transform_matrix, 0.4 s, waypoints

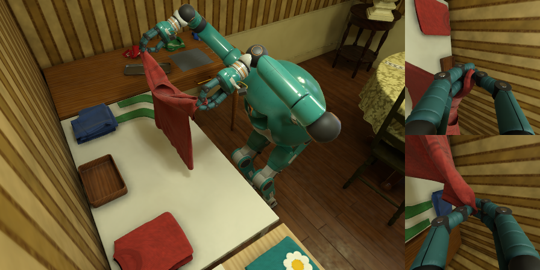R 562 -298 432, 90 0 -44, 44 1 90, 0, tips 0 -6 145, 12 5 147, -12 5 148. L 558 149 439, 90 1 -43, 43 0 90, 0, tips 0 3 145, 12 -4 147, -12 -5 148. Base. Camera 897 716 958, -37 -60 -71, -85 53 -1
right matrix: -0.008 0.437 0.900 0.562 1.000 0.013 0.002 -0.298 -0.011 0.900 -0.437 0.432; gripper: 0.000; thumb: 0.000 -0.006 0.145; index: 0.012 0.005 0.147; middle: -0.012 0.005 0.148
left matrix: -0.006 0.429 0.903 0.558 1.000 0.000 0.007 0.149 0.003 0.903 -0.429 0.439; gripper: 0.000; thumb: 0.000 0.003 0.145; index: 0.012 -0.004 0.147; middle: -0.012 -0.005 0.148
base: 0.000 0.000 0.000

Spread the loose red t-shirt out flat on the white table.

right matrix: -0.008 0.419 0.908 0.575 1.000 0.015 0.002 -0.295 -0.013 0.908 -0.419 0.430; thumb: 0.000 0.024 0.126; index: 0.012 -0.018 0.133; middle: -0.012 -0.020 0.133
left matrix: -0.006 0.411 0.912 0.573 1.000 0.002 0.006 0.155 0.001 0.912 -0.411 0.438; thumb: 0.000 -0.026 0.125; index: 0.012 0.022 0.132; middle: -0.012 0.021 0.132
